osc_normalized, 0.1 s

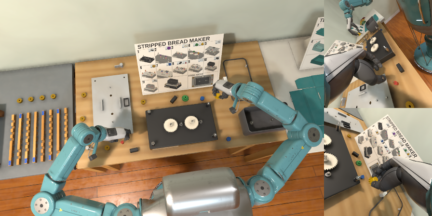R 531 -247 162, 0 0 -100, 88 47 0, 9, tips 15 34 124, 25 58 126, 6 57 125. L 421 240 143, 0 0 -100, -14 99 0, 26, tips 15 -27 124, 24 -67 126, 7 -68 125. Base. Camera 181 95 1195, 31 -6 -95, -20 -98 0

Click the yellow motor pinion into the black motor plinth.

[0.000, 0.000, 0.000, 0.000, 0.000, 0.000, 1.00, 0.000, 0.000, 0.000, 0.000, 0.000, 0.000, 0.000, 0.000, 0.000, 0.000, 0.000, 0.000, 0.000, 0.000, 0.000, 0.47, 0.000, 0.000, 0.000, 0.000, 0.000, 0.000, 0.000, 0.000, 0.000, -0.043, 0.185, -0.082]
